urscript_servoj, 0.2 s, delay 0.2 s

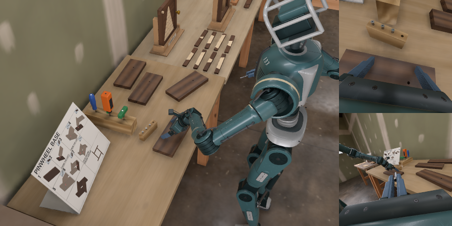R joints -59 11 27 125 -50 62 -109, 215 -236 997, 70 71 0, 71 -70 0, 8. L joints 54 37 -93 93 13 -54 -97, 530 154 837, 66 -4 -75, -6 -100 0, 110. Torso joints 495. Base. Camera 26 1328 2240, 27 -65 -71, -93 -37 -2
servoj([-1.0266, 0.1961, 0.4778, 2.1896, -0.8807, 1.0828, -1.9022]) # right
rq_move(236) # right
servoj([0.9373, 0.6477, -1.6302, 1.6298, 0.2284, -0.9453, -1.6927]) # left
rq_move(0) # left
set_torso([0.495])
set_base([0.000, 0.000, 0.0000])

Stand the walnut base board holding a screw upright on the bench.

servoj([-1.0268, 0.1985, 0.4764, 2.1971, -0.8849, 1.0747, -1.8950]) # right
rq_move(254) # right
servoj([0.8820, 0.7656, -1.6452, 1.7305, 0.1844, -0.9327, -1.6489]) # left
set_torso([0.494])
set_base([0.000, 0.000, -0.0005])
